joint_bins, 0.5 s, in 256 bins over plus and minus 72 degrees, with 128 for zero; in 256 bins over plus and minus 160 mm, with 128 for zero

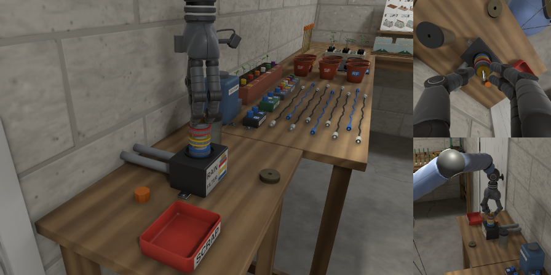R joints 128 14 -116 104 -64 33 31, 701 52 173, -2 3 -100, -85 52 3, 31, tips 0 -28 176, 15 26 178, -15 26 178. Torso joints 515. Camera 272 492 398, 61 -67 -42, -73 -68 2

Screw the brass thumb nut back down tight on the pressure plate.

137 121 116 128 140 134 36 53 128 128 128 128 128 128 128 128 128 129
